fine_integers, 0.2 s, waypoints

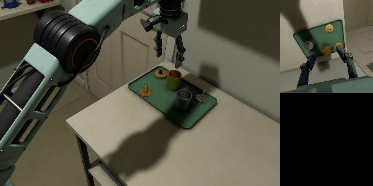R 703 56 179, 18 0 -98, 0 100 0, 81. Base. Camera 141 -326 629, 54 49 -69, 71 -70 5
70313,5633,17944,-2,29562,22,8053,0,0,0

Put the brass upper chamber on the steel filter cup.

73533,5694,14644,-6,29317,-27,8053,-9,-3,-1
